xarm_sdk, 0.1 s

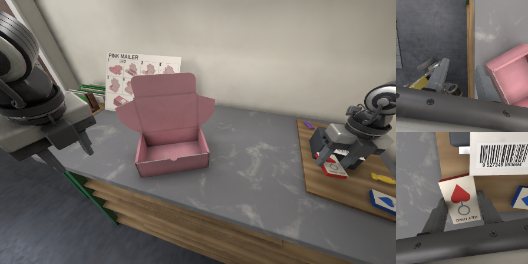R 315 -454 879, 1 0 -100, -42 -91 -1, 49. L 371 193 990, 15 16 -98, 73 -68 0, 44. Base. Head -11 39. Camera 124 -17 1218, 76 -15 -63, -20 -98 0
right.set_servo_cartesian([314.7, -454.3, 878.9, -179.6, -0.3, -24.6])
right.set_gripper_position(375)
left.set_servo_cartesian([370.6, 193.3, 989.6, 179.9, -12.7, 46.8])
left.set_gripper_position(337)
base.move(0.0, 0.0, 0.0)
head.move(-11.5, 38.9)

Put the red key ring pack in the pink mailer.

right.set_servo_cartesian([334.9, -402.0, 900.0, -179.9, -0.3, -22.2])
right.set_gripper_position(346)
left.set_servo_cartesian([370.9, 193.2, 989.3, 180.0, -12.7, 46.8])
head.move(-11.4, 39.0)
